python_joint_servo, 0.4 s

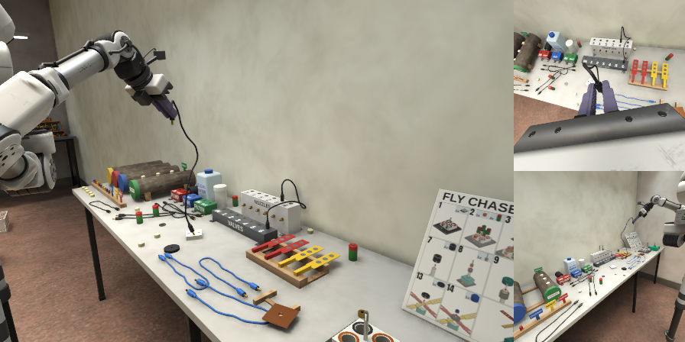R joints 106 105 -44 127 123 -70 13, 585 -106 469, 65 28 -71, 39 -92 0, 13. Torso joints 620. Base. Camera 192 -1002 504, 60 77 -22, 78 -62 -4
arm.servo_j([1.856, 1.828, -0.761, 2.208, 2.145, -1.225, 0.223])
arm.gripper.move(0.013)
torso.move(0.620)
base.move(0.000, 0.000, 0.000)

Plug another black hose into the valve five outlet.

arm.gripper.move(0.000)
